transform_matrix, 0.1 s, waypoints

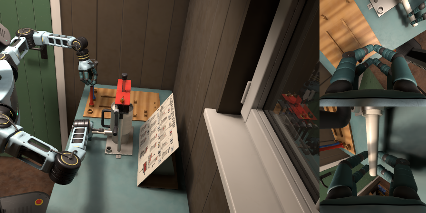R 431 54 834, 21 67 -71, -21 -68 -71, 15, tips 19 -15 131, 19 16 131, -19 16 131, -19 -14 131. L 482 283 987, 21 -27 -94, -77 -64 1, 0, tips 19 8 130, 19 -5 131, -19 -6 130, -19 7 130. Base. Camera 263 -1161 1870, 34 75 -57, 94 -33 13
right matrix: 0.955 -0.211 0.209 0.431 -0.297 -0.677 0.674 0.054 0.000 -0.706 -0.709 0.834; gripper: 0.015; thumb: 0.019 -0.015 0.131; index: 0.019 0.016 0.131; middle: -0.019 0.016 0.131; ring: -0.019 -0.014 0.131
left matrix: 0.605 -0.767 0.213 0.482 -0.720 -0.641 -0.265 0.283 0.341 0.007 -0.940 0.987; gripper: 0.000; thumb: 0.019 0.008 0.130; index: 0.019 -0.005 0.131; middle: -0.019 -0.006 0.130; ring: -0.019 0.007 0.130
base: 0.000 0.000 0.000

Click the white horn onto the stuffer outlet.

right matrix: 0.953 -0.210 0.218 0.431 -0.303 -0.673 0.675 0.054 0.004 -0.709 -0.705 0.833; gripper: 0.002; thumb: 0.019 -0.016 0.131; index: 0.019 0.017 0.131; middle: -0.019 0.018 0.131; ring: -0.019 -0.015 0.131
left matrix: 0.611 -0.763 0.211 0.481 -0.716 -0.646 -0.265 0.283 0.339 0.011 -0.941 0.987; thumb: 0.019 0.005 0.129; index: 0.019 -0.001 0.129; middle: -0.019 -0.003 0.129; ring: -0.019 0.003 0.129
base: 0.000 0.000 0.001
